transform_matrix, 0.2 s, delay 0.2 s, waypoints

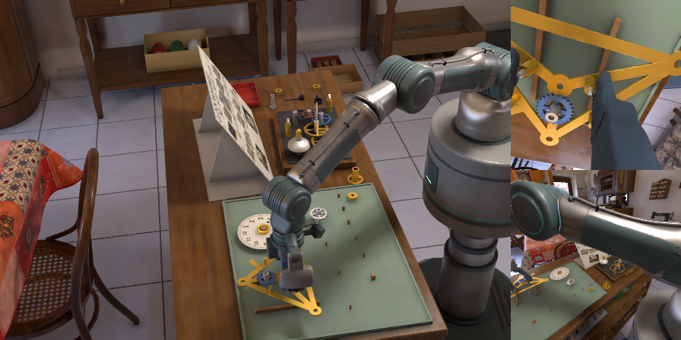R 568 524 81, 0 0 -100, -17 99 0, 73. Base. Camera 554 1607 1242, 5 -79 -61, -100 -3 -5
matrix: -0.986 -0.166 -0.003 0.568 -0.166 0.986 -0.002 0.524 0.004 -0.002 -1.000 0.081; gripper: 0.073
base: 0.000 0.000 0.000

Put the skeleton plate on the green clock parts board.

matrix: -0.986 -0.165 0.001 0.568 -0.165 0.986 -0.002 0.522 -0.001 -0.002 -1.000 0.075; gripper: 0.063
